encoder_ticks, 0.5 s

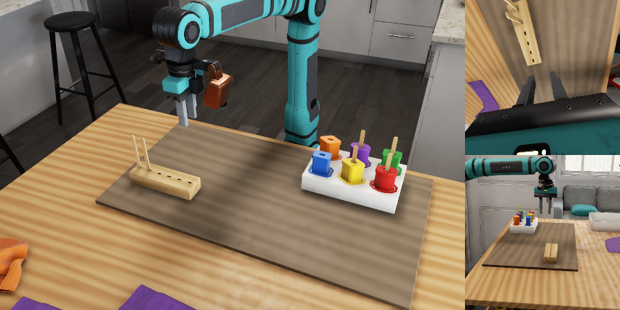R joints 0 -1 87 0 94 -102, 638 6 1094, 0 1 -100, -98 -21 0, 30. Camera 1287 686 1652, -62 -52 -59, -62 78 -4
2043,2033,3040,2053,3119,889,30

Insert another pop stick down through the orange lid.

2148,2103,3004,2048,3083,785,30
